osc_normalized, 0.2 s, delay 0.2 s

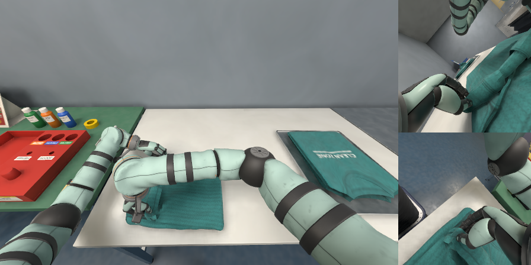R 343 166 44, 0 -42 -91, 0 91 -42, 3, tips 11 33 104, 18 46 104, 3 50 105. L 562 165 44, 0 -46 -89, 0 89 -46, 0, tips 13 -36 103, 17 -50 105, 4 -48 105. Base. Head 0 30. Camera 184 2 520, 75 0 -66, 0 -100 0

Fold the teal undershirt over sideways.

[0.006, 0.002, 0.002, 0.027, -0.005, -0.001, 1.00, -0.020, -0.152, 0.069, 0.004, 0.096, 0.040, -0.006, 0.063, 0.023, 0.000, 0.000, 0.000, 0.034, 0.002, 0.000, 1.00, -0.021, 0.153, 0.072, 0.010, -0.100, 0.047, -0.002, -0.060, 0.023, 0.000, 0.000, 0.000, 0.000, 0.000]
